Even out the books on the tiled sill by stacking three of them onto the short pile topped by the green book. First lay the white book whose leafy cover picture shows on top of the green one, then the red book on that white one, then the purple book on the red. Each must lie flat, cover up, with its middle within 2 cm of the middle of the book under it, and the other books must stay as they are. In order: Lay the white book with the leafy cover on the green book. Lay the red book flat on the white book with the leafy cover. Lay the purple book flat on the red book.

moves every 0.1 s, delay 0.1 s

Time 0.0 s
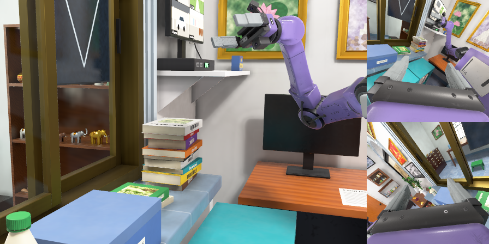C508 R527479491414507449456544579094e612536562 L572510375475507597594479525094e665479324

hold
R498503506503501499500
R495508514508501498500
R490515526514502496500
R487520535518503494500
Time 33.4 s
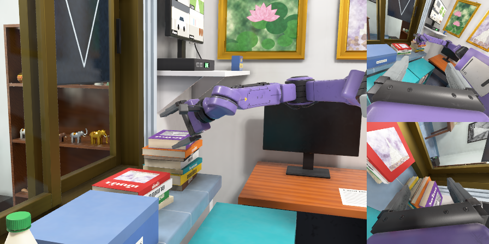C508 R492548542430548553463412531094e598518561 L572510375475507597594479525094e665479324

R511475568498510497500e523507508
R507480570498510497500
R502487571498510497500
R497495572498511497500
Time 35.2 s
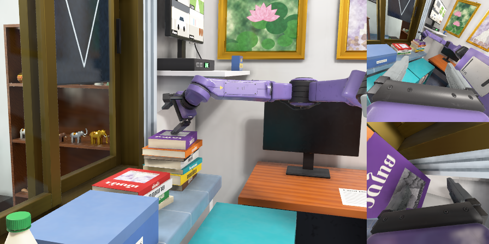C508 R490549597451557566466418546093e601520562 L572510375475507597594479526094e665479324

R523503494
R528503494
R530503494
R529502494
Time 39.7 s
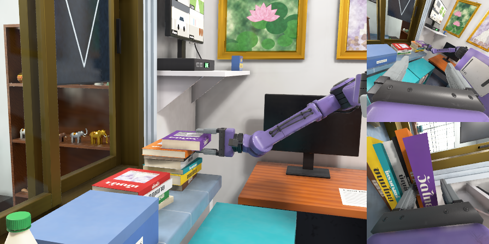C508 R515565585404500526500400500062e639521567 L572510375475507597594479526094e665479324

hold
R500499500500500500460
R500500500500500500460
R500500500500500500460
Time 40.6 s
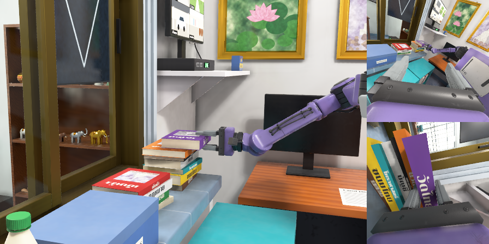C508 R514563585404500527500400500038e640521567 L571510375475507597594479526094e665479324

R485482457501501503500
R480490443501502503500
R476495436500502502500
R475499433500503502500
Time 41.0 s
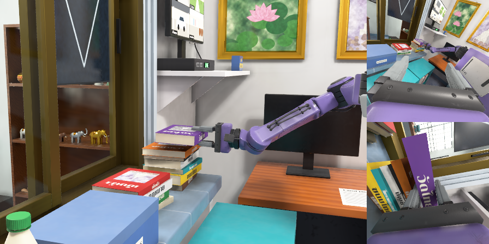C508 R509558571404498529502400499038e637520567 L572510375475507597594479526094e665479324

R475499432500502501500
R476498432501502501500
R476498432501502501500
R476498432500502501500
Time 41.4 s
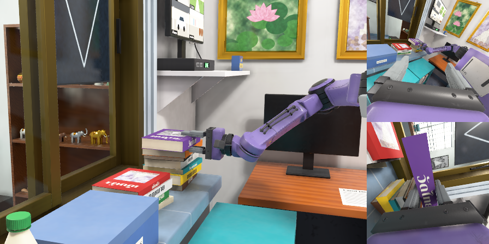C508 R501559550406498533502400499038e621522567 L571510375475507597594479526094e665479324

R475500432500502501500
R475502432500502501500
R476507434
R478514437500502501500
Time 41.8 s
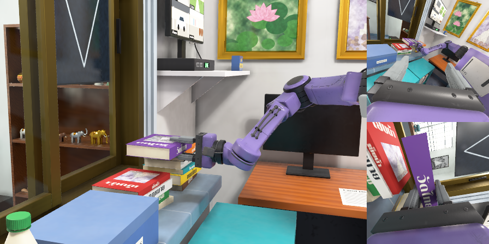C508 R493560528407498536502400499038e598519561 L571510375475507597594479526094e665479324

R482522448
R488529463
R494527479501500501500
hold
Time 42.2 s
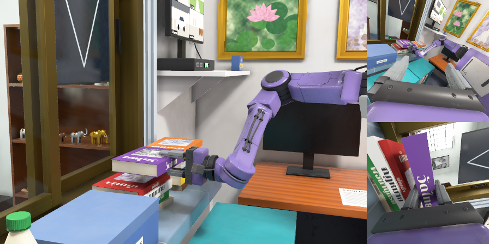C508 R486567511408498538502400499038e576515545 L571510375475507597594479526094e665479324

R501506498
hold
hold
hold
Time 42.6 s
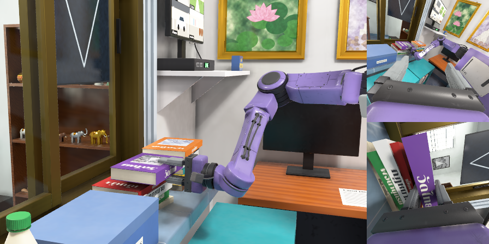C508 R486571510407498538502400499038e573516541 L571510375475507597594479526094e665479324

R500498499500500502500
hold
R501501500
R501506500500501501500
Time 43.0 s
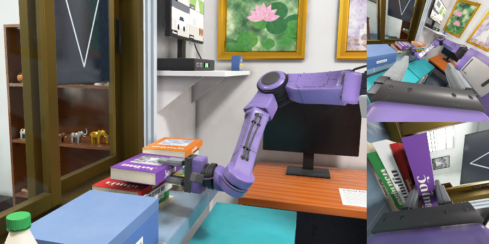C508 R486571510408498538502400499038e573516541 L571510375475507597594479526094e665479324

R502511500
R501514500500502500500
R501512500500501499517
hold
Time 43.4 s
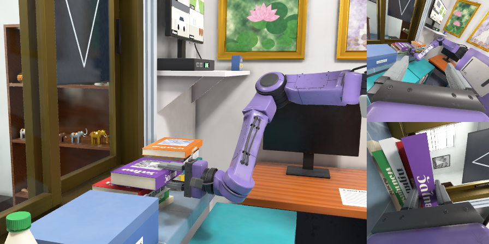C508 R486575510408498539502400500043e571517539 L571510375475507597594479526094e665479324

hold
hold
R507501497
R520501491
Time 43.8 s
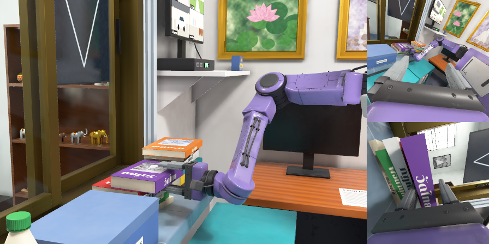C508 R487576510408499539501400500055e570517538 L572510375475507597594479526094e665479324

R530499487500500499500
R532497487499500498500
R523491492498500494500
R511485497495500489500
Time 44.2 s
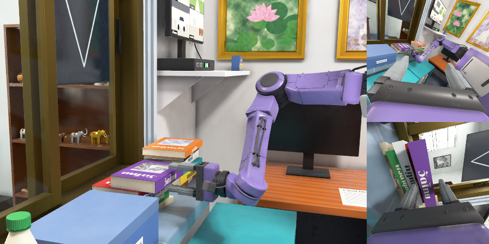C508 R495576506408500539500400500055e571517539 L572510375475507597594479525094e665479324

R500479501494499485500
R494479503493499484500
R488484505494499486500
R481491508495499488500
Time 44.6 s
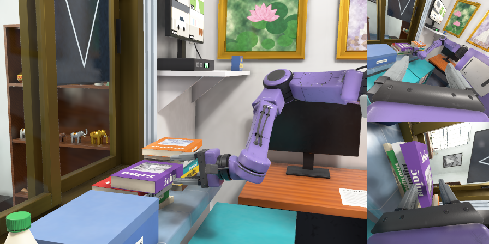C508 R496570506409517538484402506055e578515547 L572510375475507597594479525094e665479324

R474496510496499490500
R470499512496499491500
R469500513496500492500
R470500513496500492500
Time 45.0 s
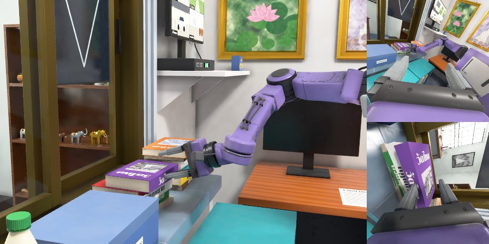C508 R488568510412530536472405511055e581514550 L572510375475507597594479526094e665479324

R476500510497500493500
hold
R494500502
hold
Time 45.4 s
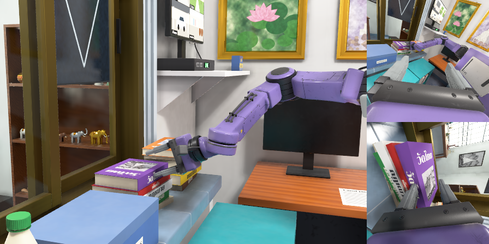C508 R480568513414538535465407514055e580513549 L572510375475507597594479526094e665479324

hold
hold
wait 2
R511493496500500500539
R524484491499500498500
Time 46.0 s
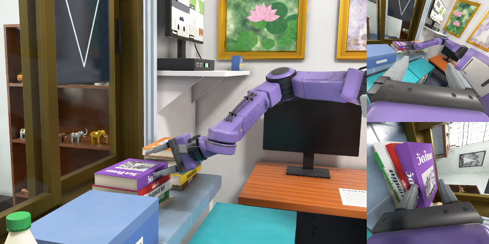C508 R480568513414538535465407514055e580513549 L572510375475507597594479526094e665479324

R536470486497500494500
R540459484496500490500
R536457485495500488500
R529463488496500488500
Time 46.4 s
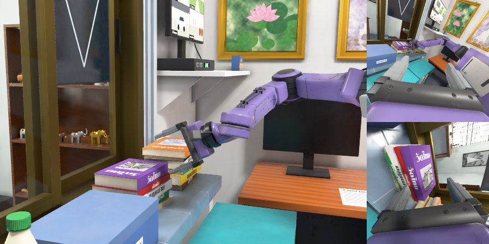C508 R491559508417544534459410517094e586514554 L572510375475507597594479525094e665479324

R517477493497500491500
R508488496
hold
hold
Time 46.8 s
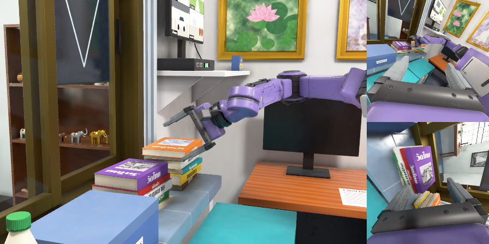C508 R497551506421553532451415520094e589514556 L572510375475507597594479525094e665479324

hold
hold
hold
hold
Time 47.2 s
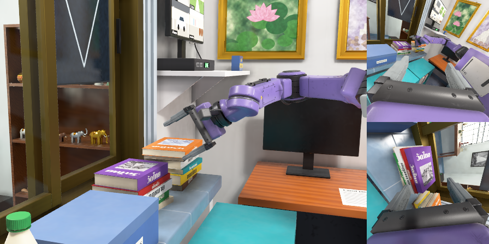C508 R497551506422553532451415520094e589514556 L572510375475507597594479526094e665479324

hold
hold
hold
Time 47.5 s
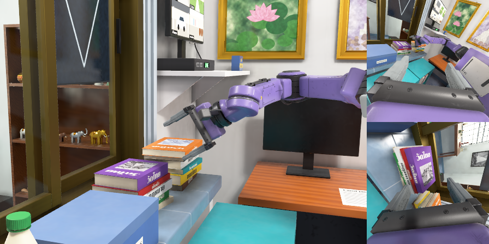C508 R497551506422553532451415520094e589514556 L572510375475507597594479526094e665479324

hold
hold
hold
hold
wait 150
done
